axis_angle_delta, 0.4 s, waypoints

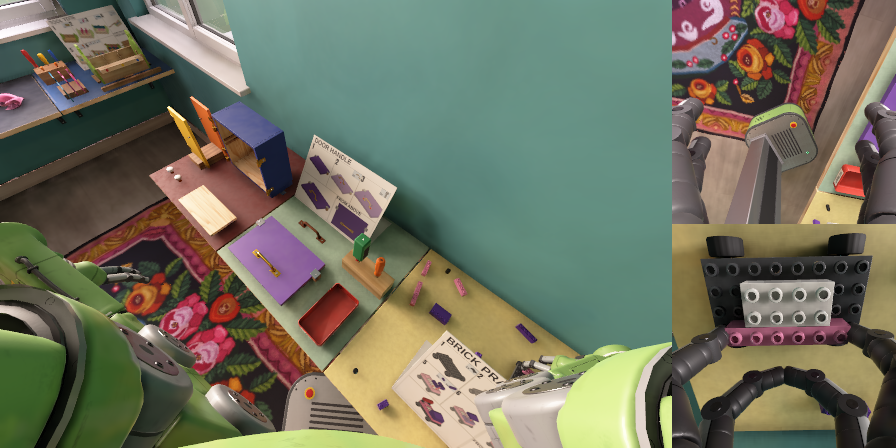R 221 -608 51, 1 0 -100, 64 77 0, 88, tips 19 -49 146, 18 55 145, -18 4 139, -18 -5 139. L 268 552 327, 0 0 -100, 90 -44 0, 126, tips 18 74 147, 18 -74 147, -18 -74 147, -18 74 147. Base. Camera 102 8 956, 56 4 -82, 8 -100 0

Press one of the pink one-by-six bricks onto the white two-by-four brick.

right position: 0.0 0.0 0.0; rotation: 0.96 0.29 0.02 0.5; gripper: 7.1; thumb: 0.0 -0.1 0.0; index: 0.0 0.0 0.1; middle: 0.0 -0.1 0.0; ring: 0.0 0.1 0.0
left position: 0.0 -0.2 0.1; rotation: 0.92 0.38 -0.03 0.1
base: 0.0 0.0 0.0
